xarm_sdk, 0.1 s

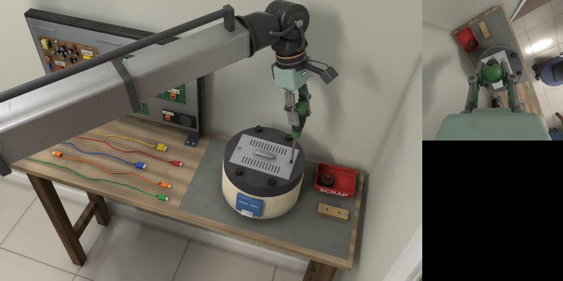R 713 -639 314, -12 -29 -95, -93 37 0, 32. Base. Camera -15 -709 986, 63 25 -73, 37 -93 0
arm.set_servo_cartesian([712.8, -638.5, 314.4, 179.8, -18.4, -111.6])
arm.set_gripper_position(285)
base.move(0.0, 0.0, 0.0)

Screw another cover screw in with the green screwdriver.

arm.set_servo_cartesian([714.5, -640.0, 312.4, 179.6, -18.8, -149.5])
arm.set_gripper_position(0)
base.move(-0.2, -0.1, 0.0)
